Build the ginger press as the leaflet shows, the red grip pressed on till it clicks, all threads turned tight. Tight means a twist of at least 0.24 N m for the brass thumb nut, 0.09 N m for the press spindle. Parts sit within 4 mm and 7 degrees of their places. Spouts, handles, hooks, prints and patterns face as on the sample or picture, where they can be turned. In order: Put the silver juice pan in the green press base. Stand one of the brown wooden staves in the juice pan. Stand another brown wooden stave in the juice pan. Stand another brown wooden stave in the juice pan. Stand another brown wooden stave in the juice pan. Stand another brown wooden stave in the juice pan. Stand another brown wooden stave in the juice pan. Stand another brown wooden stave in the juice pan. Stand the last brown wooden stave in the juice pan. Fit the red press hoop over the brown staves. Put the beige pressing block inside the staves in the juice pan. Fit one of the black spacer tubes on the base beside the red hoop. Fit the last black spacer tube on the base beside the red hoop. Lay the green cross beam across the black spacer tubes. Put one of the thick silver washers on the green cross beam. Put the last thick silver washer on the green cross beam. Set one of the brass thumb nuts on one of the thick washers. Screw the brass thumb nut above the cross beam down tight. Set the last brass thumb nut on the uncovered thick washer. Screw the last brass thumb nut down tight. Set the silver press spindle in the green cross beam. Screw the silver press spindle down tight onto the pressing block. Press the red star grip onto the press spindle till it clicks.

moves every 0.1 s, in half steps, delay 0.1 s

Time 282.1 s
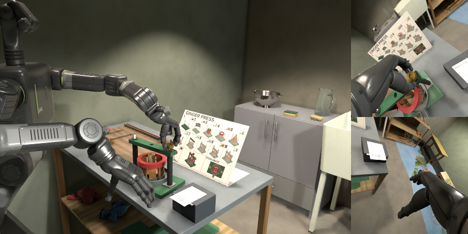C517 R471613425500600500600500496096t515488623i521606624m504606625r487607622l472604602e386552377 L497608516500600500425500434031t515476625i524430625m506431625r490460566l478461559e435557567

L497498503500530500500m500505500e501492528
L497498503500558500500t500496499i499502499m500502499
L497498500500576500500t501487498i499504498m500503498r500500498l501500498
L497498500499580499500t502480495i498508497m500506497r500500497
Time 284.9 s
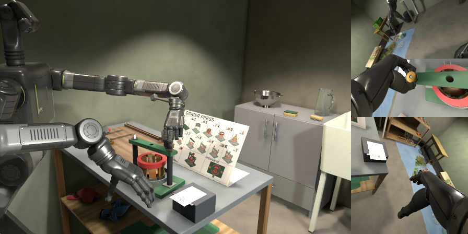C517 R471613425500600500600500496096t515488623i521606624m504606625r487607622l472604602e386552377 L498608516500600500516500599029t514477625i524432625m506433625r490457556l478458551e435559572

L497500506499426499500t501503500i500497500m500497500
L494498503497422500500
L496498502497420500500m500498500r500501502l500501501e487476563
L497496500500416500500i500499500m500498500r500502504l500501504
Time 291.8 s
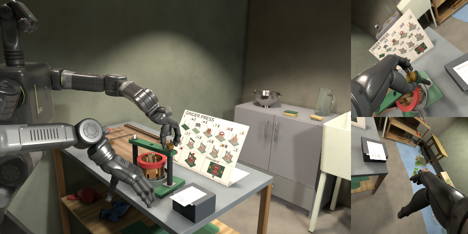C517 R471613425500600500600500496096t515488623i521606624m504606625r487607622l472604602e386552377 L497608516500600500428500430037t515479624i524427625m506427625r490459566l478461559e435557566

Lt500496500i500503500m500503500
L497498500500500500500t500495500i500505500m500504500
Lt500495500m500504500
Lt500500499i500505500m500504500
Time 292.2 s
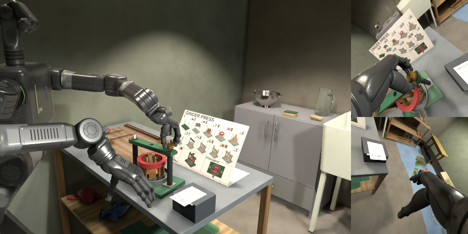C517 R471613425500600500600500496096t515488623i521606624m504606625r487607622l472604602e386552377 L497609516500600500428500430030t515476625i524431625m506431625r490459566l478461559e435557566

L497498503500506500500t500501500i500505500m500504500
L497498503500532500500i499500500m500504500
L497498503500562500500i499501500m499500500
L496498502500578500500t501491499i499505499m500503499r500500499
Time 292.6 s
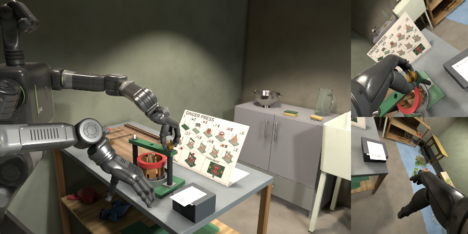C517 R471613425500600500600500496096t515488623i521606624m504606625r487607622l472604602e386552377 L498609517500600501419500441029t515477624i524432626m506434625r490459566l478461559e435557568

L497498500499580499500t501486497i499508498m500505498r500500497l501500497e492496575
L497498500497582500500t501492498i500506499m500503499
L497498500499582501500t501491498i499507498m500504498r500500497
L497498500500582500500t501490497i499508498m500505498r500500497l501499498
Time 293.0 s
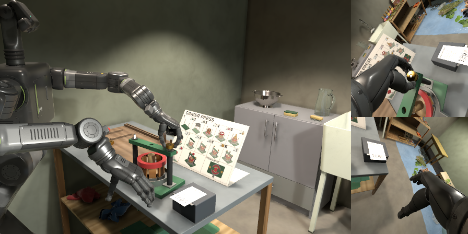C517 R471613425500600500600500496096t515488623i521606624m504606625r487607622l472604602e386552377 L498609517500600500400500492027t515475624i524432626m506434625r490459563l479461557e434557583

L496498499500582500500t501487497i499510497m500506498l501499498e488502544
L494498500497582500500t502485496m500506498r500500497l500500498
L494496500499580501500t503484496i499511497m500508497r499500497l500500498
L496498502500580500500t503483495i498512497l500500498
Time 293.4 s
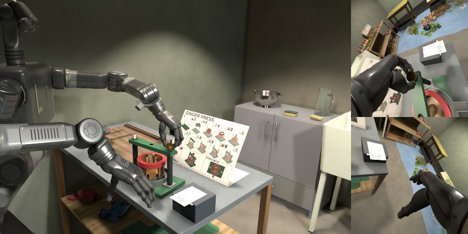C517 R471613425500600500600500496096t515488623i521606624m504606625r487607622l472604602e386552377 L498609517500600500411500546026t514474624i524433625m506434625r491460560l479460554e431558593

L494498500500582500500r500499497l500499498
L494496500499582501500l500499498
L494498500499582501500
L496498502500582500500t504484496r499499499l500499499
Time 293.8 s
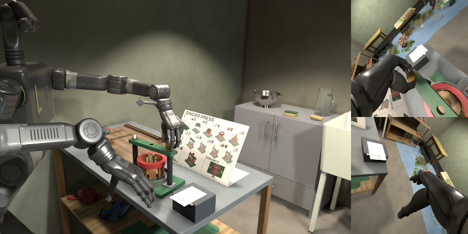C517 R471613425500600500600500496096t515488623i521606624m504606625r487607622l472604602e386552377 L498609517500600500449500586025t514474624i524433626m506434625r490459557l479459552e431561593

L494498503500582500500
L494498503501580501500
L493498502501574501500r500499499e519474399
L493498502501550501500
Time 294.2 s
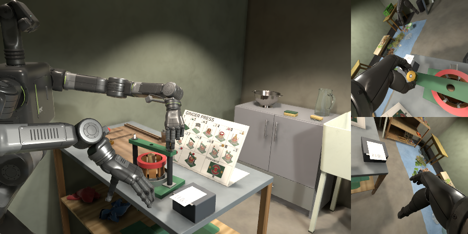C517 R471613425500600500600500496096t515488623i521606624m504606625r487607622l472604602e386552377 L498609516500600500501500600025t515474624i523433626m506435624r490458557l478458551e434563581

L493496504
hold
hold
Lt502487497i499508498m500505498
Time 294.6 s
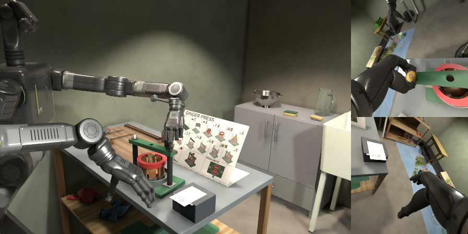C517 R471613425500600500600500496096t515488623i521606624m504606625r487607622l472604602e386552377 L498609516500600500516500599025t515474624i523433626m506435624r490457556l478458551e435560572

L493496504t501496499i500503499m500502499
Lt500501500i500499500m500499500
L494496506501496501500t500501500i500499500m500499500
L496496504501470501500t501502500i500498500m500498500
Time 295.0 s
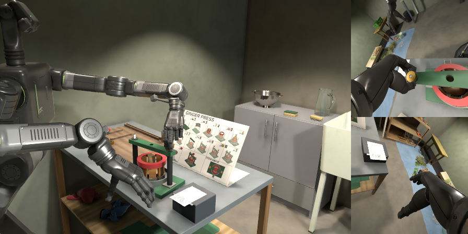C517 R471613425500600500600500496096t515488623i521606624m504606625r487607622l472604602e386552377 L498609516500600500516500599028t514476624i524432626m506433625r490457556l478458551e435560572

L496498504501442501500t501502500i500498500m500498500
L494500506500426500500t501504500i500496500m500497500e485506594
L496500504499422499500t500502500
L496498502499418499500i500498500m500498500
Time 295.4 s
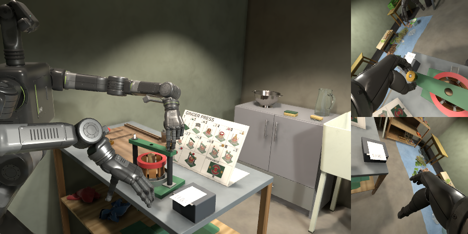C517 R471613425500600500600500496096t515488623i521606624m504606625r487607622l472604602e386552377 L497609517500600501478499597034t515479624i524429626m506430625r490457556l478458551e433562584

L497496497499414499500
L496496499499414501500m500500499e494476527
L497498500499416501500r500500501e499498504
L499498501499414501500m500499500r500502503l501502503
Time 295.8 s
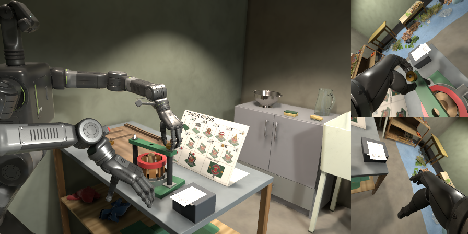C517 R471613425500600500600500496096t515488623i521606624m504606625r487607622l472604602e386552377 L497609517500600500428500570036t515479624i524427626m506429624r490457556l478458551e431558594

L499498501500406500500r500502506l501502505
L499498501501398499500r500501504l500501504
L499498501501390499500m500499501l500501502
L500496500500384500500r500500502l500500502
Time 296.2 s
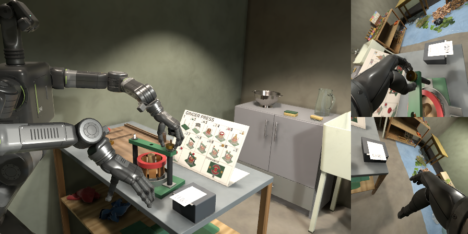C517 R471613425500600500600500496096t515488623i521606624m504606625r487607622l472604602e386551377 L497609517500600500401499512037t515479624i524427626m506428625r490459561l478460555e432557590

L499498501500380500500e517496392
L499498501500384500500r500500502
L497496503501418499500r500500502l500500502
L494498503r500500502
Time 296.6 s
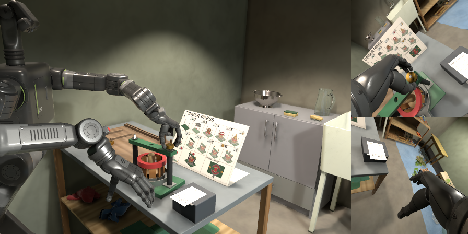C517 R471613425500600500600500496096t515488623i521606624m504606625r487607622l472604602e386552377 L498609516500600499421500439037t515479624i524427626m506427626r490459563l478460557e435557572

L496498504501492501500r500500502
Lr500500502l501500501
hold
hold
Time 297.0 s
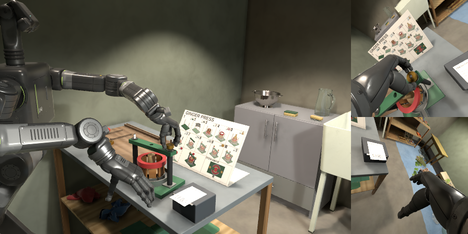C517 R471613425500600500600500496096t515488623i521606624m504606625r487607622l472604602e386552377 L497609517500600500426500433037t515479624i524427626m506427626r490459566l479461559e435558567

hold
L497498500t500498501i500504500m500503500
L497498500t500496501i500506500m500505500
L497498500499498499500t500495500i500506500m500506500
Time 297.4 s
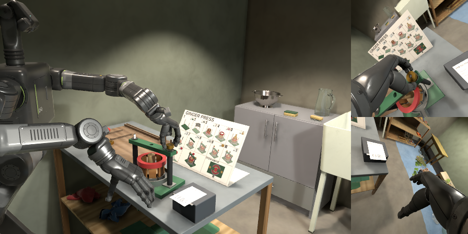C517 R471613425500600500600500496096t515488623i521606624m504606625r487607622l472604602e386552377 L497609516500600500426500433035t515479625i524429626m506428626r490459566l479461559e435558567

L497498500499504499500t500494500i500507500m500506500
L497498500500530500500t500497500i500501500m500506500
L497498500500560500500t501492498i499505498m500503498r500500499
L496498502500576500500t501484496i499509497m500506497r500500497l500500498e495496575
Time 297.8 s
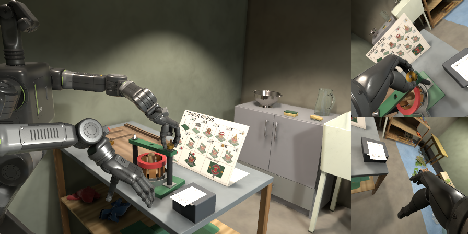C517 R471613425500600500600500496096t515488623i521606624m504606625r487607622l472604602e386552377 L498609516500600500418500443028t515476625i524432626m506433626r490459566l479461559e435558569

L496498502500580500500t502481494i499511497m500508496
L499496501500580500500r500500497l501500497
L497496500497578500500i498512497m500509497r500500497e489500561
L497496500497580500500t501482495l501499498
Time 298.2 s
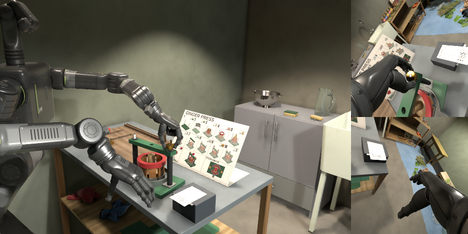C517 R471613425500600500600500496096t515488623i521606624m504606625r487607622l472604602e386552377 L497609516500600501400500493026t515474624i524433626m506433625r490459563l479461557e434558583

L497496500500580500500r500500497l500500498
L497496500500580500500t502481495l500500498
L497496500500580500500m500509497r500500497l500500498
L496496502499580499500t503480495l500499498
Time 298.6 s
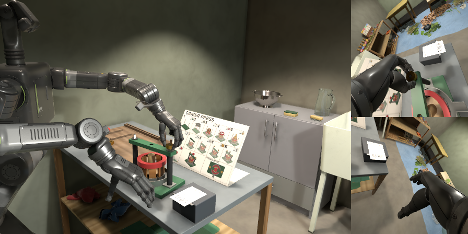C517 R471613425500600500600500496096t515488623i521606624m504606625r487607622l472604602e386552377 L497609516499600500411499546026t514474624i524433626m506433625r490460560l479460554e431558592

L496496502499580499500t503479494r500499497l500499498
L496498502500580500500
L497498500500582500500
L497498500500582500500i499512497r499499499l500499499
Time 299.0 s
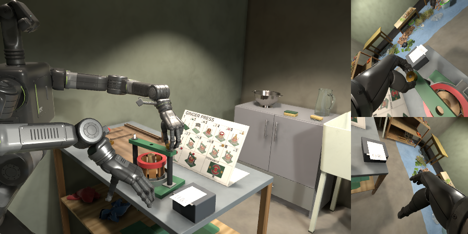C517 R471613425500600500600500496096t515488623i521606624m504606625r487607622l472604602e386552377 L497609516500600500448499585026t515474624i524433626m506433625r490459557l479459552e431562593

L497498500500582500500
L497498500500578500500
L496498502500576500500e518472401
L496496502500552500500
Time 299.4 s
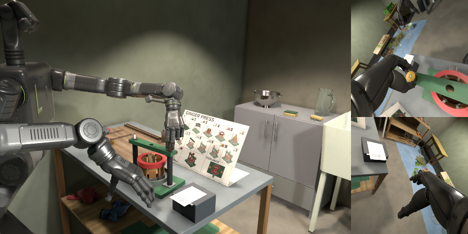C517 R471613425500600500600500496096t515488623i521606624m504606625r487607622l472604602e386552377 L498609516499600500499500600025t515474625i524434626m506434625r490458556l478458551e434564580

L496496502
hold
hold
L496496502501500499500t501488497i499506498m500505498
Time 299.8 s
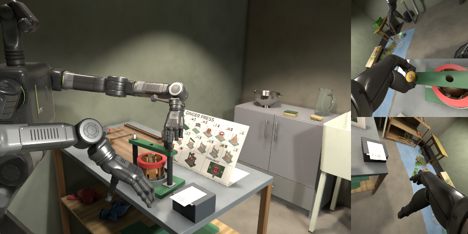C517 R471613425500600500600500496096t515488623i521606624m504606625r487607622l472604602e386552377 L498609516499600500516501599025t515474625i524434626m506434625r490458556l478458551e435560571

Lt500499500i500501500m500501500
Lt500501500i500499500m500499500
L497496503500496500500t500501500i500498500m500498500
L497496503500472500500t500501500i500497500m500497500e497500547
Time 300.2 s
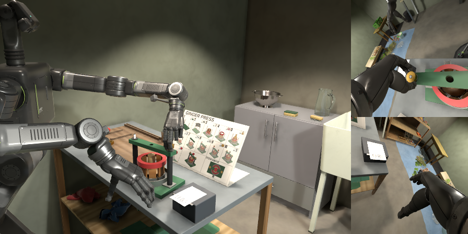C517 R471613425500600500600500496096t515488623i521606624m504606625r487607622l472604602e386552377 L497609516500600500516500599029t515477625i525433626m506433625r490458556l478458551e435560571

L497498503500444500500t500501500i500497500m500497500
L496500504500426500500t501503500i500494500m500495500r500501502l500501501
L496500504500420500500t501503499i499496500r500501506l500501503
L497498503500416500500t500502500l500501503
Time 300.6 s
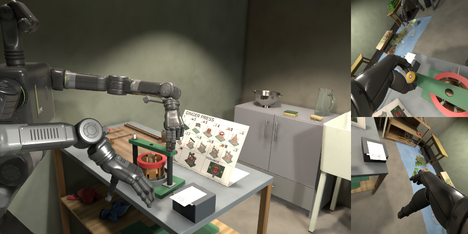C517 R471613425500600500600500496096t515488623i521606624m504606625r487607622l472604602e386552377 L497609516499600501472499596037t515480625i524427626m506428625r490459558l478459552e433560588

L497496500499414499500t500500499l501502506
L496498499499416499500t500499500r500500502
L496498499499416499500r500500502l500500503e499488507
L497498500499410501500r500500502l500500502e501520490
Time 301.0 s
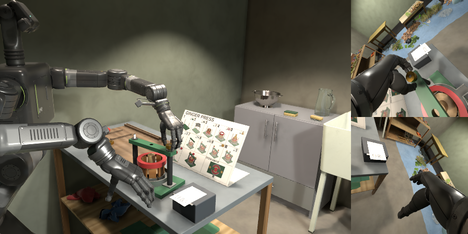C517 R471613425500600500600500496096t515488623i521606624m504606625r487607622l472604602e386552377 L497609516500600501429500570038t515480624i524427626m506427625r490459563l479461558e431556594

L499498501499402501500r500500502
L500498503500398500500r500500502
L500494503501394499500l501500501
L499496501501394499500
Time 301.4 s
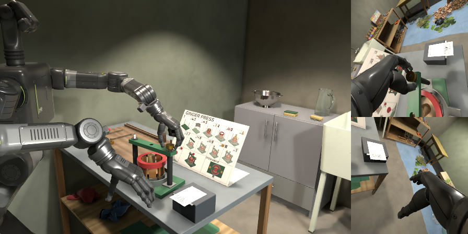C517 R471613425500600500600500496096t515488623i521606624m504606625r487607622l472604602e386552377 L497609516499600500401499512038t515480624i524427626m506427625r490459565l478461559e432558590

L499498501500392500500
L499500501500392500500e512492392
L497498503501402501500
L497496503503438500500
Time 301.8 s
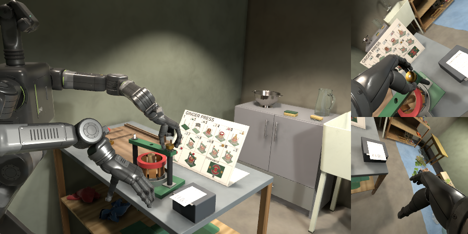C517 R471613425500600500600500496096t515488623i521606624m504606625r487607622l472604602e386552377 L498609516501600499418500443038t515480624i524427626m506427625r490459566l479461560e435558573

L494498503501474501500
hold
hold
Lt500499500i500502500m500501500
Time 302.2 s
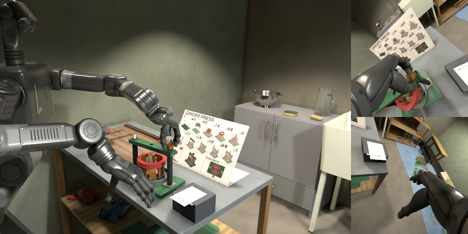C517 R471613425500600500600500496096t515488623i521606624m504606625r487607622l472604602e386552377 L497609516500600500430500428038t515480624i524427626m506427625r490459566l479461560e435557565

L500498503t500495500i500507500m500505500
L500498503
Lt500495500i500507500m500505500
L497498503500504500500t500501500i500507500m500505500
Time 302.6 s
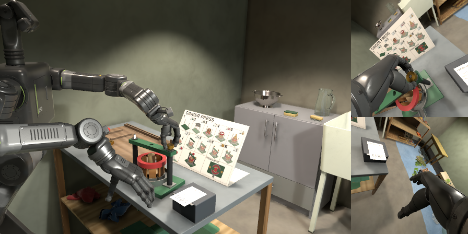C517 R471613425500600500600500496096t515488623i521606624m504606625r487607622l472604602e386552377 L498609516500600500430500429030t515477625i524432626m506431625r490459566l479461560e435557565

L497498503500528500500i500502499m500505500
L497498503500554500500t500495499i500504499m500502499
L496498502500570500500t501486497i499507498m500503498r500500498l500500498e497492569
L497498500499572499500t501480495i499511497m500506497r500500497
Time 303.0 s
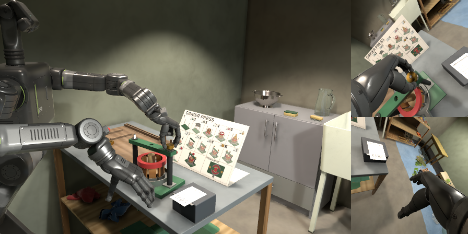C517 R471613425500600500600500496096t515488623i521606624m504606625r487607622l472604602e386552377 L498609517500600500415500447028t516477624i524434626m506434625r490459566l479461560e435557570

L497498500499574501500t500485497i498510497m500506498l501500497
L497498500499574501500i498511497r500500497l501499497
L497496500500574500500t501487497r500500497e487498560
L496498502499574499500t502484496i499512497m499507498l500500498
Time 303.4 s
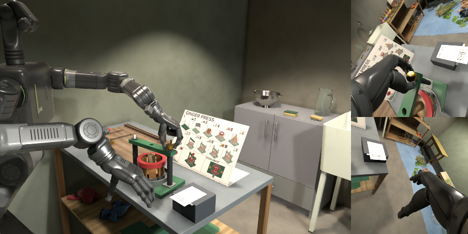C517 R471613425500600500600500496096t515488623i521606624m504606625r487607622l472604602e386552377 L498609517500600500400500495026t515475624i524434626m506435625r490459562l479460556e434557584

L496498502499572499500t502486497i499511497m500506498r500500497l500500498
L496498502499572501500t502484496m500507497l500500498
L496498502499572501500t502483495i498513496m500508497r500499497l500499498
L496498502500574500500t502481495i497514496l500499498
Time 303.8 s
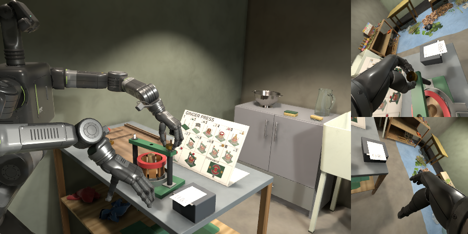C517 R471613425500600500600500496096t515488623i521606624m504606625r487607622l472604602e386552377 L498609517500600500410500544025t515475624i525434626m506435625r490459559l479460554e432557593

L496498502500574500500r500499498l500499498
L496498502500574500500r500499498
L497498503499574501500t503481495l500499499
L497498503500574500500
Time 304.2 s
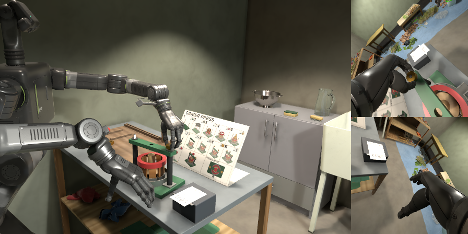C517 R471613425500600500600500496096t515488623i521606624m504606625r487607622l472604602e386552377 L498609516500600500448500585025t515474624i523434626m506435625r490458556l478459551e431562592

L496498504500574500500t502484496i499513496m500507497r500499499
L496498504500574500500t501482495i499514496m500508497
L496498504500574500500t501484496i499513496m500507497
L496498504501570499500t502482495i498514496m500508497e518474403
